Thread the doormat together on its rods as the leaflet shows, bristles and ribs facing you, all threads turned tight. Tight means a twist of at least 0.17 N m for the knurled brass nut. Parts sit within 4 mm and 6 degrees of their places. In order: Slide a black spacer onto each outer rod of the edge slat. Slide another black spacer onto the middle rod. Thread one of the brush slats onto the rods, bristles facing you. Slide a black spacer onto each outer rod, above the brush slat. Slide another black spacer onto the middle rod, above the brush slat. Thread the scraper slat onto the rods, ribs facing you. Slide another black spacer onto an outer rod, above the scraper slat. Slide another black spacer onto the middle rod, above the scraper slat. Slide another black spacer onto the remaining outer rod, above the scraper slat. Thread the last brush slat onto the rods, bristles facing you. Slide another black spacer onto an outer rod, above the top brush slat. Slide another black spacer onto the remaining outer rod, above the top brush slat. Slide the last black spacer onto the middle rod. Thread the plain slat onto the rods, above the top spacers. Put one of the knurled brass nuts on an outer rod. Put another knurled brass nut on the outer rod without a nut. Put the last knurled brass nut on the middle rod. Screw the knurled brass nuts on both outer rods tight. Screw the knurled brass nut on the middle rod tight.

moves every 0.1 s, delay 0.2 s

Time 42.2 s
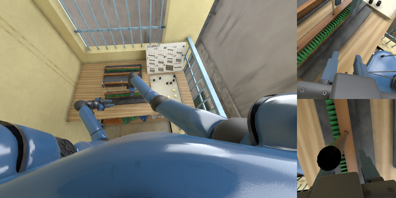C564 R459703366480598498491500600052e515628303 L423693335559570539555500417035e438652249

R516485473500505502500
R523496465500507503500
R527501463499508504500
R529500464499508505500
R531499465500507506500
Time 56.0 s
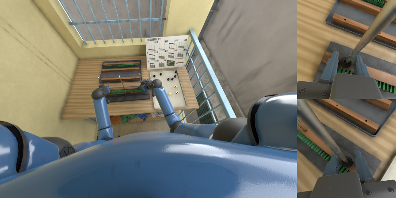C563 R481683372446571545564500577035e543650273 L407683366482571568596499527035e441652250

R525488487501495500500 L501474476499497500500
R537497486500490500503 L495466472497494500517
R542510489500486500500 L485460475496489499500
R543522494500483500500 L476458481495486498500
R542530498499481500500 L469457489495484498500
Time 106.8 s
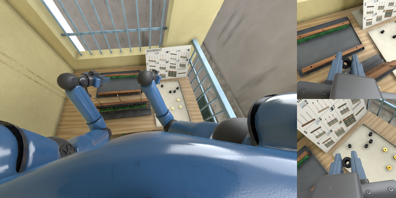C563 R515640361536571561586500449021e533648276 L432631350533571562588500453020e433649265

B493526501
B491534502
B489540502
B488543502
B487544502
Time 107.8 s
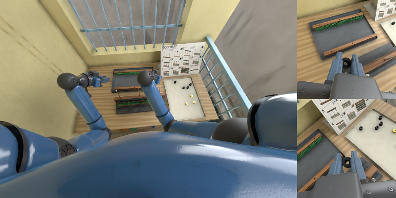C563 R516639362536571561586500449021e534648277 L432631351533571562588500453020e435649266

hold
hold
hold
hold
hold
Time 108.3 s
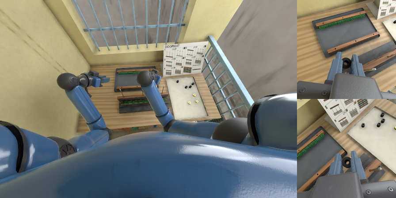C564 R515640361536571561586500449021e532647276 L432631350533571562588500453020e433649265

hold
hold
hold
hold
R494499496500498500500 L508502496500503500500
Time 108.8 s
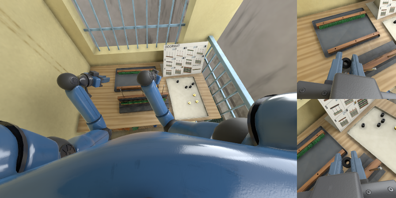C563 R516640361536571561586500449021e533648276 L432631350533571562588500453020e434649266

R485497490500495500500 L516504491500507500500
R476495485500493500500 L526506487500510500500
R470494481500491500500 L533507484500513499500
R467492479500489500500 L533507484500513499500
R466492479500489500500 L529507486500512500500
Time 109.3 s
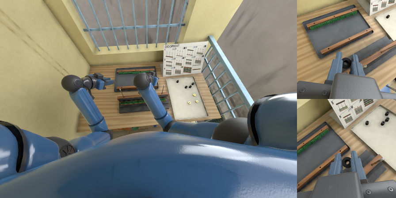C563 R506638356530571564591500458021e531648274 L443633345541571557581500441020e437650261

R469494482500490500500 L521505489500509500500
R474496485500492500500 L514503492500506500500
R481499488500494501500
R488500492499496501500 L502500499
R494501496499498500500 L500500500
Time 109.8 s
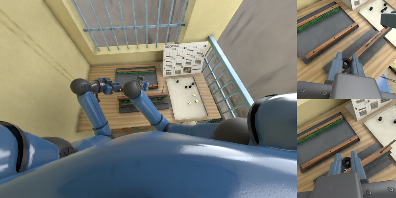C563 R491635346519570569597500474021e527648270 L453636340549571550571500430020e440651257

hold
hold
hold
R500503499 L499503500
R500506499 L499506500
R500507500 L500507500
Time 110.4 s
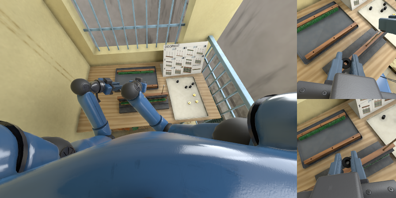C563 R489636345517571568597500476021e527648270 L453636340549571550572500430020e440651257

R500506500 L500507500
R500506500 L500506499
R500505500 L500505500
R500503500 L500503500
hold
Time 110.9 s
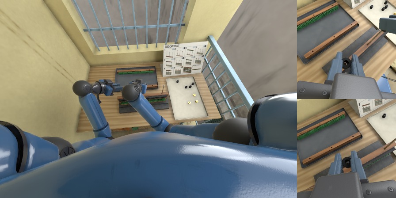C563 R489639345517571568597500476021e529648268 L453640340549571550572500430020e440652254

hold
hold
R500508500 L500508500
R500517500 L500517500
R501526500 L501526500
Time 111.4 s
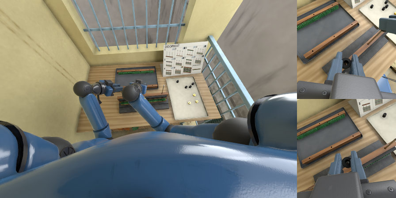C563 R489641345517571568597500475021e530649268 L453642340549571550572500430020e441652252

R501532499 L500532500
R500536500 L500536499
R500537500 L500537499
R500533500 L500532500
R500527500 L500526500
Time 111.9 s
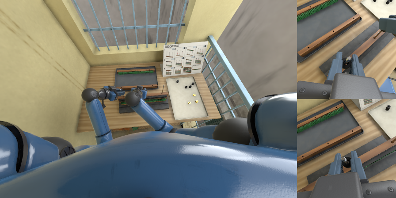C563 R489659345518571568597500475021e537651263 L453659340549571550571500430020e444653242

R500518500 L500519500
R501512500500500500514 L500513500500500500515
R501506500 L500505500
R500502500 L500501500
hold
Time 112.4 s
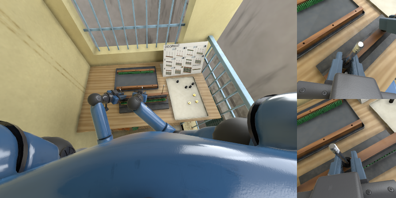C563 R489668345518571568597500475021e540652260 L453669340549571550571500430020e445653238

L500500500
hold
hold
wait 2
R500499500
hold
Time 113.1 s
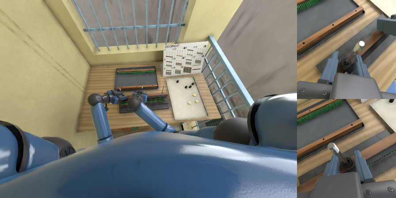C563 R489668345518571568597500475035e540652260 L453669340549571550571500430035e445653238

R500499500
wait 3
R498492492 L495492495
R498485484 L489485489500501500500
R505485474495499501500 L483484483499505501500
R517488467490498502503 L479486479497510503520
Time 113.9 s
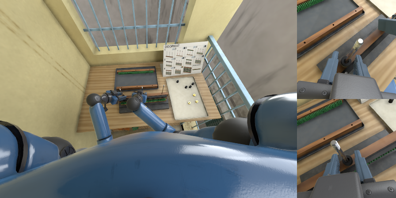C564 R488665342517571568597500475035e540652259 L450666338549571550571500430035e445653238

R534494473489499503500 L480490482496512504500
R548500484490502502500 L484496487496511504500
R554503494493504501500 L489499491497509504500
R555503502496506501500 L493500494498506503500
R555503508499508500500 L496500497499503501500
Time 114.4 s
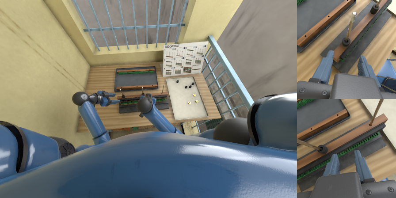C563 R508662330514582555597500475038e552653252 L441661329553577537557500418055e442653244

R554503512500508499500
R554504516501509499500
R552506520502510499500
R551508523503510498500
R550508525504510498500
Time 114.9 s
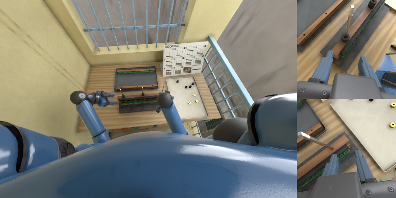C563 R537665338522582552592500460038e556652243 L440661329553577535555500416055e442653246

R549510527504510498500
R547511529504511497500
R545513531504511497500
R544515532503510497500
R542517533503510497500
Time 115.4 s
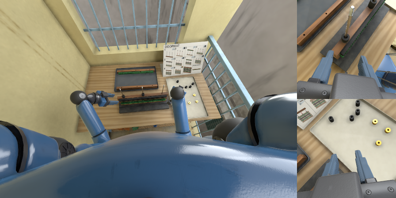C563 R563671353535578552582500443038e552653248 L440661329553577535555500416055e442653246

R540518534503511497500
R539520534503511497500
R538521535503510497500
R536523535503509498500
R535524535502510498500
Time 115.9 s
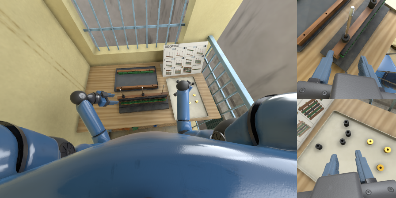C563 R585681371548574547570500428038e552652265 L440661329553577535555500416055e442653246

R534525535501510498500
R533525534501509498500
R530522530501508499500
R524518525501507500500
R518513518501505500500
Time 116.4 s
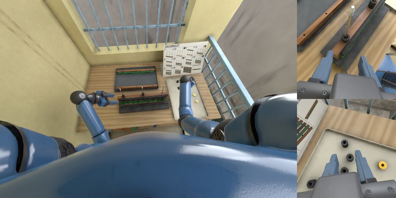C564 R603695389558571539556499417038e557645287 L440661329553577535555500416055e442653245

R512509511500503500500
R506504505500502500500
R501500502
hold
hold
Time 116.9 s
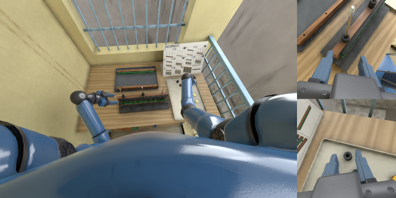C563 R609699394561571536551500414038e559641297 L440661329553577535555500416055e442653245

R504508502
R509516504
R510519505
R507518504
R505513503
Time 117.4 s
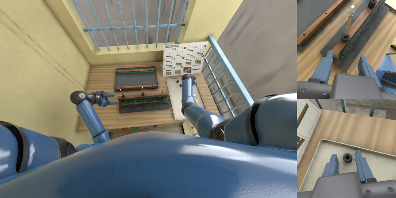C563 R612705396561571536551500414038e561638301 L440661329553577535555500416055e442653246

R504508502
R502505500
R500501500
hold
R500500500500499500462
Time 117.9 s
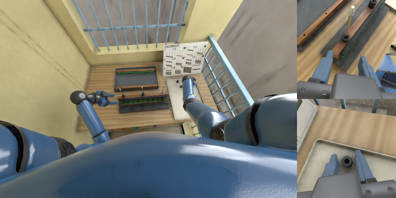C563 R614709397561571536551500414038e563635305 L440661329553577535555500416055e442653246

hold
hold
hold
hold
hold
hold
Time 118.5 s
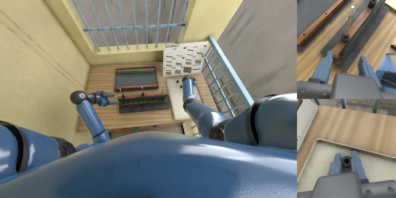C563 R614709397560571536552500414021e563635304 L440661329553577535555500416055e442653246

hold
R499489500
R496478498
R486470492500498500500
R475467485500495499500
R467466480500494499500
R462467478500493500500
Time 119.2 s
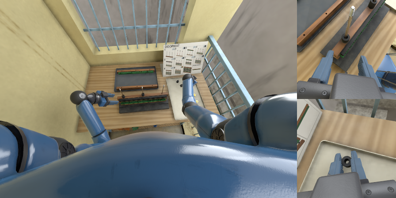C564 R609699395559571538554500416021e559642293 L440662329553577535555500416055e442653245

R461469477500492500500
R461469477500492500500
R461469478500492499500
R460469478500492499500
R460468478500492500500
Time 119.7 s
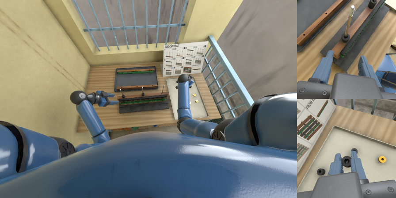C563 R588681383553571546565500424021e552650275 L440661329553577535555500416055e442653246

R461467479500491500500
R461467480500491500500
R461467480500492500500
R461466480500492500500
R461466481500492499500
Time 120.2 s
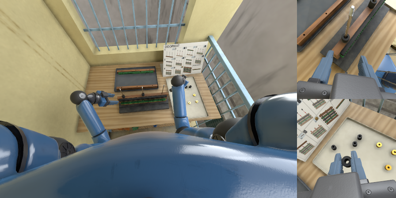C563 R569665372546570554576500435021e550652266 L440661329553577535555500416055e442653246

R460467481500492499500
R459467480500492500500
R459468480500492501500
R459472479499492500500
R462479479499493500500
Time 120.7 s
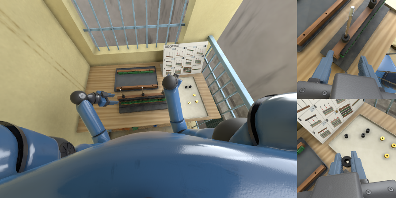C563 R545645360537570562586500449021e546652264 L440661329553577535555500416055e442653246

R467486481499494500500
R476492484499496501500
R485497489499498501500
R492500495
hold
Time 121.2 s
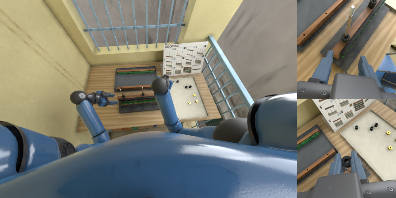C563 R528636349529571564591500459021e542651265 L440661329553577535555500416055e442653246

R500500500
hold
hold
R500502500
R500506499
R500507499
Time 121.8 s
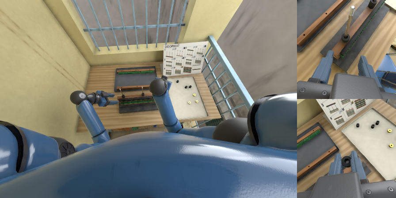C563 R526637348529571564591500459021e542651265 L440661329553577535555500416055e442653246

R500507500
R500506500
R500505500
R500503500
hold
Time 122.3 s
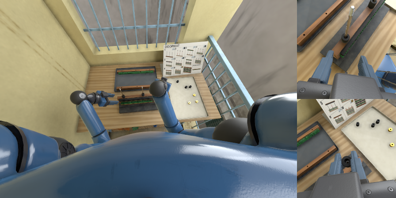C563 R526640348529571564591500459021e544652262 L440661329553577535555500416055e442653246

hold
R500508500
R500517500
R500526499
R500532499
